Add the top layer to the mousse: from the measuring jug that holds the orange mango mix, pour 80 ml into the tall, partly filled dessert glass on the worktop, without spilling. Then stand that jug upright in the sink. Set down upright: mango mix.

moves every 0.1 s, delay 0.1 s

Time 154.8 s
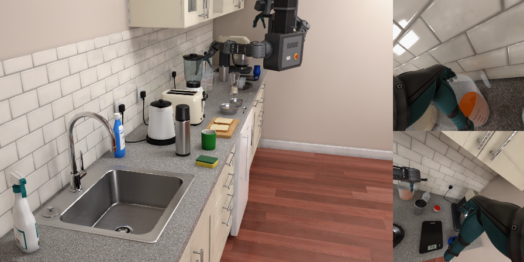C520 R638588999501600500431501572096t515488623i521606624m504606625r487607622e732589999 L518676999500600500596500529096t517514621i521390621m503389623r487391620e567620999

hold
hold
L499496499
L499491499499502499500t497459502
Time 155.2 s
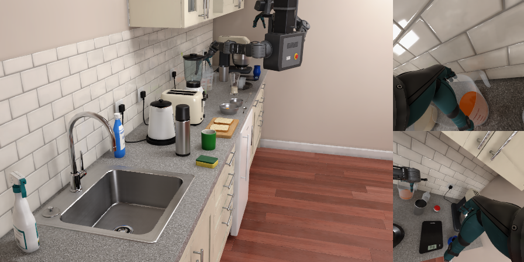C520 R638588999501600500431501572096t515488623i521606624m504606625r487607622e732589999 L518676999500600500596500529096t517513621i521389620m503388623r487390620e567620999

L500487499499506500500
L501486499500511500500
L503489497500516500500t495460501m502520502r502510503e469488474
L504494495500519500500
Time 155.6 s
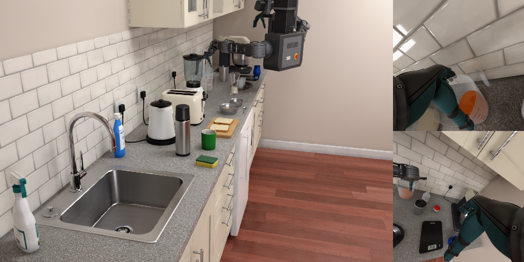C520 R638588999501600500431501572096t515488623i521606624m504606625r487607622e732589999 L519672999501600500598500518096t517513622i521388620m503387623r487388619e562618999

L505497495500520500500
L505498496501520500500
L505498496501520500500
L504499496500520500500t495461501i498525506r502512503
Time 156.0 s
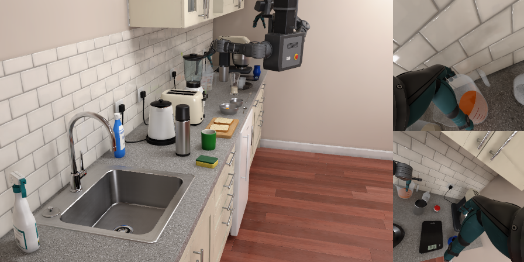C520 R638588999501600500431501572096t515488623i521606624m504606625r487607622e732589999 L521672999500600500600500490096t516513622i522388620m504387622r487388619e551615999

L504499496500520500500
L504498496500520500500e486497478
L504498495500520499500e487497479
L504498495500519499500e489496481
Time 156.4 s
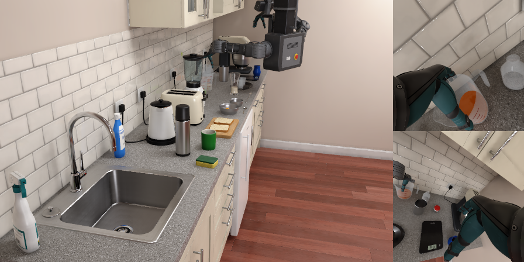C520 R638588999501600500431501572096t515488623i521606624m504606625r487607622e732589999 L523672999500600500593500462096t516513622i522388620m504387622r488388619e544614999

L504499495500519500500
L503499495500520500500t494462501
L503498496500520500500
L503499496500520500500
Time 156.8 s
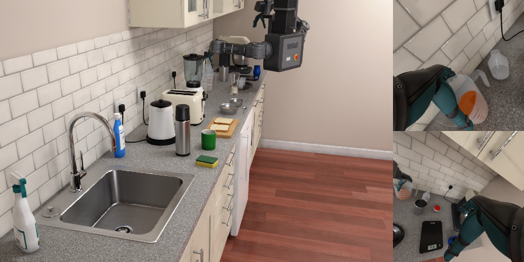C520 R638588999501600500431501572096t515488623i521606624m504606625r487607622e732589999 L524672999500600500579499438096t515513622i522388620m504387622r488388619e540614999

L504499495500520500500
L503499495500520499500r502513504
L503498495501520499500e494501486
L503498496501519500500e494500487
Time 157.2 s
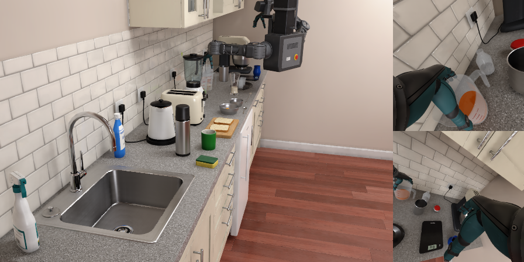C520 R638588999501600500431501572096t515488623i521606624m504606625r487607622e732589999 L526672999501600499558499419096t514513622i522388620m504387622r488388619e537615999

L504499495500519500500t496463502r502515504e495500488
L504500495500520500500e496502490
L503498495500520500500
L502498495500520500500
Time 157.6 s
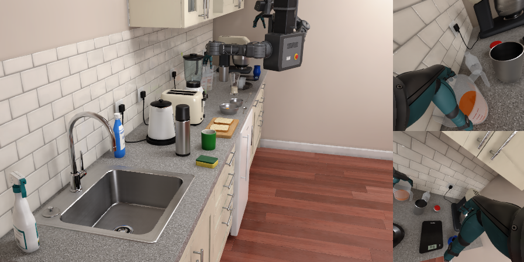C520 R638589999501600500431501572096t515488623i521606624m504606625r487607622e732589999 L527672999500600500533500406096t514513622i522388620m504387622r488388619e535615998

L503499496500520500500
L503499496500520500500
L502499496500520500500
L502499496500520500500
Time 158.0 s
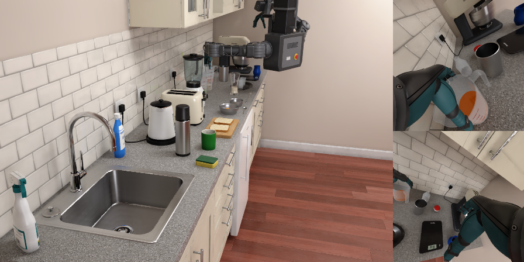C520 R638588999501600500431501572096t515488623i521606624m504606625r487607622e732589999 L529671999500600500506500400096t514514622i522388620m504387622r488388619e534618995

L502498496500520500500
L503499496500520500500
L503499496500519500500
L502499496500518500500
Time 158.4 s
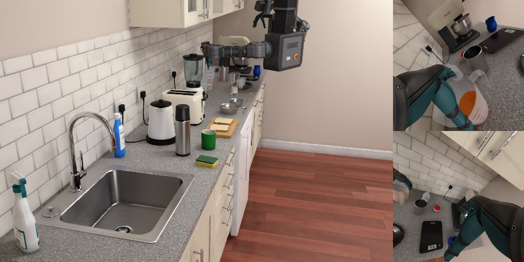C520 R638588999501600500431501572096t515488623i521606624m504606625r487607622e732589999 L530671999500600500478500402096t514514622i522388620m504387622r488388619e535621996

L502498497500516500500
L502500497500514500500t496463502i498525506r502515504e502503506
L502506498500510500500
L500510499500506500500
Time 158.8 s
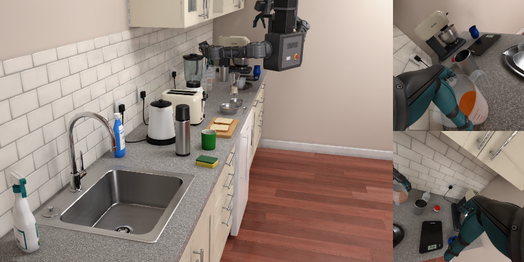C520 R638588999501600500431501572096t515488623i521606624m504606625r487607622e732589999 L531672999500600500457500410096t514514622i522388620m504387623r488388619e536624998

L500511500500503500500
L500508500
L500505500
Lt497464502r503516504
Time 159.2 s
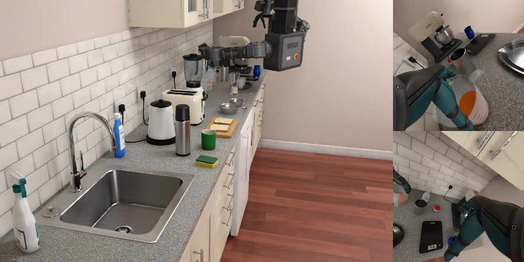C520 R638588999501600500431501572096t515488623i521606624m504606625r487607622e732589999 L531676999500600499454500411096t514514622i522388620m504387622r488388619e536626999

hold
hold
L500500500t497474503i498519505m501514502r502511503
L500500501501500500500t499491502i499506502m500505501r501504501
Lt500501499i500499499m500499499r500499499
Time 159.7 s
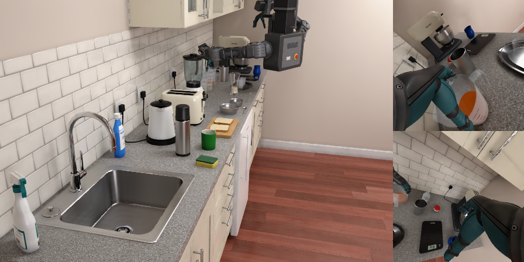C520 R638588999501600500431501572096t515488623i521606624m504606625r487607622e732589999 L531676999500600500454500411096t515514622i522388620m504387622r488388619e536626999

Lt499503498i500497498m500497498r500497498
Lt499505497i500496497m500495497r500495497
L500498500t499513493i500484488m500486488r500482486
L500492499t501519487i499484488m500489490r500486489
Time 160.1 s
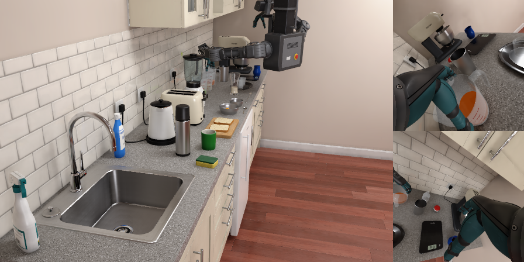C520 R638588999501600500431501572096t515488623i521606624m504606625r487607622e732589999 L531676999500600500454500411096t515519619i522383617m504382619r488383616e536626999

L500485499t499514490i499490493m500490491r500492493e498490500
L500478500t500506493r500497497
L500473500t500502497i500501500
L500472500i500501500
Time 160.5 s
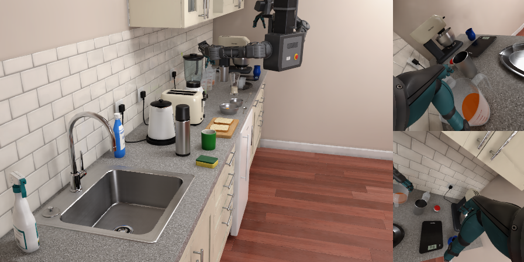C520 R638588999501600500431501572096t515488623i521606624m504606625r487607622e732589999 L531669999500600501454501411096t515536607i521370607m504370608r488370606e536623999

L500474500
L500477500
L500481500
L500489500
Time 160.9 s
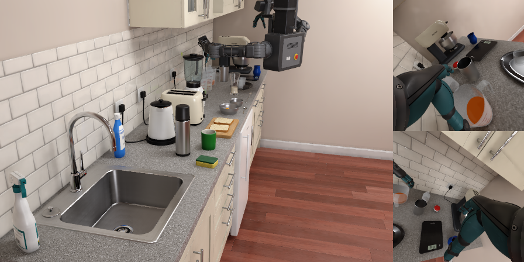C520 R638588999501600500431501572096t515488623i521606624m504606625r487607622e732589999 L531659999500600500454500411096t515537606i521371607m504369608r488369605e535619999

L500496500
hold
hold
Rt505503501i500503499
Rt534524502i501513494m500508499r500503499
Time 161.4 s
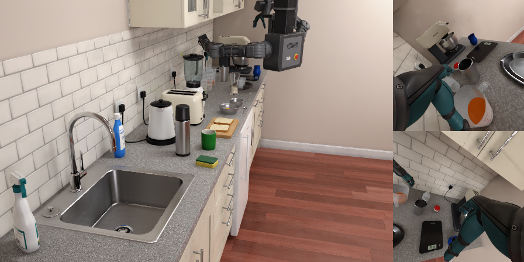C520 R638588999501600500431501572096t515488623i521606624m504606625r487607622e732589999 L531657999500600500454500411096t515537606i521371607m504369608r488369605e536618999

Rt556554489i503522488m500522494r499512496
Rt551579468i505531477m500535486r497524488
Rt513586454i504523481m500534481r496527484
Rt484563463m501519487
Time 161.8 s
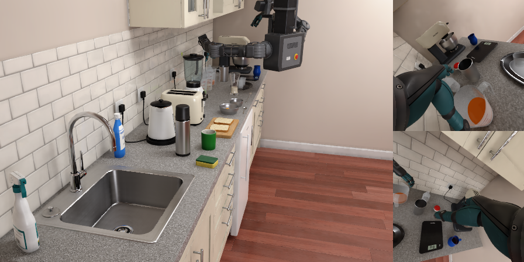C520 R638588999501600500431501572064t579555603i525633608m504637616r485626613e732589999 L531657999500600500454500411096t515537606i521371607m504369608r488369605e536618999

Ri501506493m501509491r498510492
Rt488510496i501504496m500503497r499504496
Ri499486508m500492506r500498501
Rt502498502i498461511m500467516r501480510
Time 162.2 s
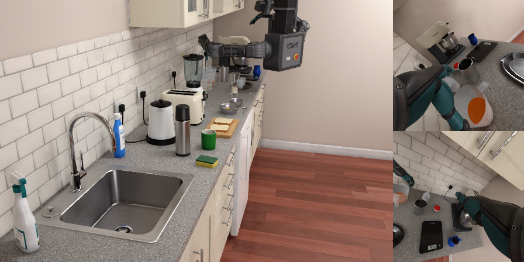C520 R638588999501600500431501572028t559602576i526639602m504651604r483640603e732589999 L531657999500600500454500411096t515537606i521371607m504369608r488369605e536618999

Rt503496503i497450504m500447510r503457511
Rt501497503i498463494m500451499r503449500
Rt501498501m500471494r502463492
Rt505496501i500493496r501483492
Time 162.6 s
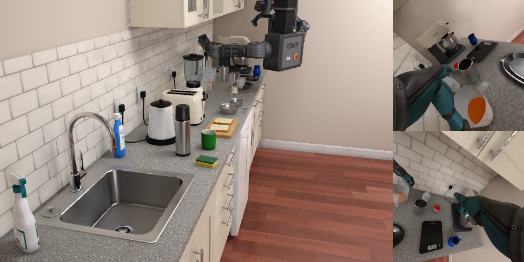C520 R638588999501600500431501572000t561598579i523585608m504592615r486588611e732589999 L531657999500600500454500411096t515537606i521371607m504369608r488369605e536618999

Rt505497501i500497497m500495497
Rt503498501
R498502499500501501500 L503498498
R494505498499503504500t499500500 L508494493
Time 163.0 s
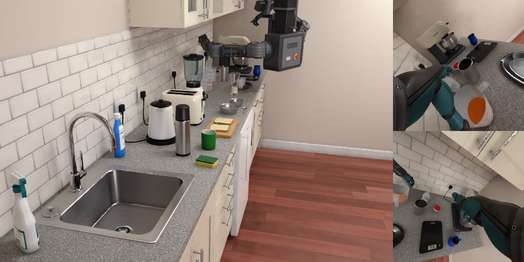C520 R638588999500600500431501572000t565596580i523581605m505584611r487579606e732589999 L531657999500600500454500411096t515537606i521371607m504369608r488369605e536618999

R489510496498505506500 L515488487e495493484
R484514494497507509500 L521484482e493490478
R479518493497509511500 L528479478e494488474
R476521492497511513500 L533477474
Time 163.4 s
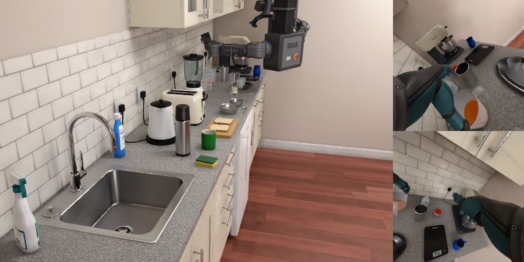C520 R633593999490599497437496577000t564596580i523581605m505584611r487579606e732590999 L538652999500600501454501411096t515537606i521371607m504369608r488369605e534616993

R474522491496512514500 L536474472
R473523490496512515500 L537472471
R473523490496512515500 L538472471
R474524490496512515500 L538473471e499487477
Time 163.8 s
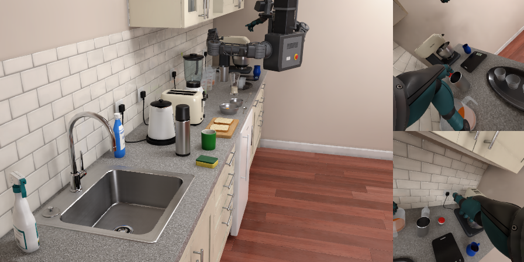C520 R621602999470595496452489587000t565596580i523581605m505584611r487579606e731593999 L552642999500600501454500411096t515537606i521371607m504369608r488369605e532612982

R474524490496512514500 L537473471e500486478
R473524490496511514500 L537473471e501486481
R473524490496512514500 L538474471e502487484
R473523490496512515500 L538472471
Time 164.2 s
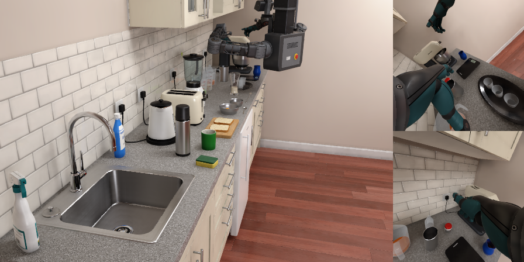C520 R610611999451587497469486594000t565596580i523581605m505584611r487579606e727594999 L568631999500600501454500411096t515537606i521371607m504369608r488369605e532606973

R473524490496512515500 L537472471
R473524490496512515500 L537473471
R473524490496512515500e468502507 L537473471
R473524490496512514500 L537474472
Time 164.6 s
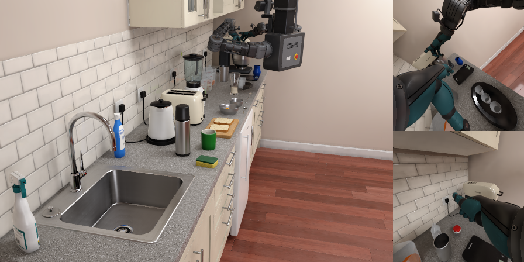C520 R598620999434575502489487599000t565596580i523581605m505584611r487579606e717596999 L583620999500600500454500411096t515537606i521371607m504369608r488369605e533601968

R473525489496512514500 L534475473
R472525490496512514500 L531477476e504485495
R472525489496512515500 L528479478e505484496
R472525490496512515500 L526482480
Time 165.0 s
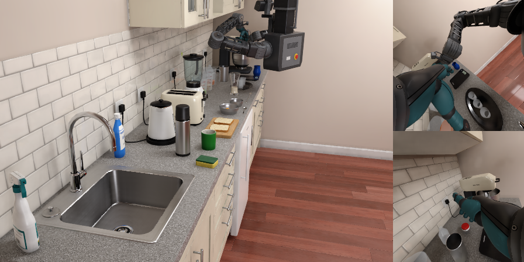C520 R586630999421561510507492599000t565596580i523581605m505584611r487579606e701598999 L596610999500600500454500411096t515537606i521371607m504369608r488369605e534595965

R472524489496512515500 L522484483
R472525490496512514500e451516492 L519487486
R472525489496512514500e450508487 L515489488
R472524489496512515500e451499483 L512491490
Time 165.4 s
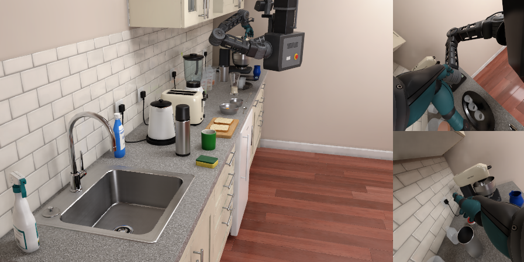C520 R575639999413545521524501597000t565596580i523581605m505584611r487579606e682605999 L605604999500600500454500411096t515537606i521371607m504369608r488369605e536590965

R472524489496512515500e451498479 L508494494
R472523490496512514500e451499475
R473523490496512513500e454500473
R475521490497511513500e457502471 L500500500
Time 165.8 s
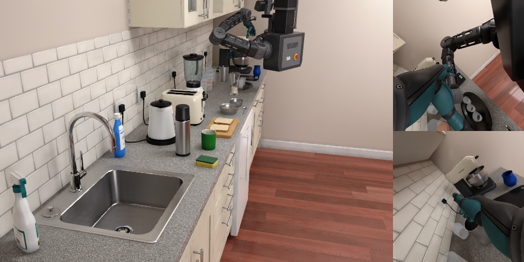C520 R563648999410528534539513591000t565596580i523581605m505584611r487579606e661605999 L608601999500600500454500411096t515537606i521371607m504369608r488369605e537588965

R477520491497510512500e463501471
R480517492497509510500e469502473
R482514494497507508500e476506478
R485512495498506507500
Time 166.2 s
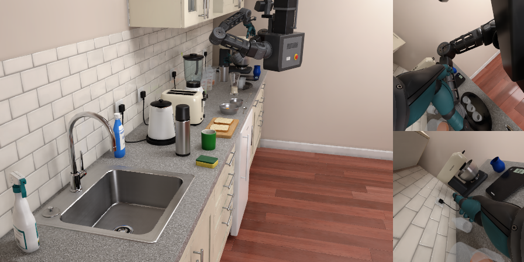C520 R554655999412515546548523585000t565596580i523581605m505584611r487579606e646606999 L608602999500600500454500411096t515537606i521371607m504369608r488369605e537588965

R488511496498505506500
R491509496499504505500
R494505497499502503500
hold
